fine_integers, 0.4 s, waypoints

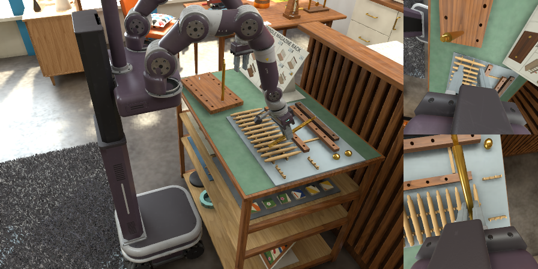R 518 -330 111, 38 -12 -92, -1 -99 13, 14. L 482 48 235, 0 0 -100, 99 12 0, 34. Base. Camera -150 -1159 908, 27 74 -62, 94 -35 -1
51782,-32967,11083,29577,246,5930,1362,48186,4821,23533,-20890,-23454,33,3405,0,0,0

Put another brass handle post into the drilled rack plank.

51795,-25389,12350,28271,1293,10179,0,50544,3743,24733,-20892,-23469,-84,3405,-5,8,-1
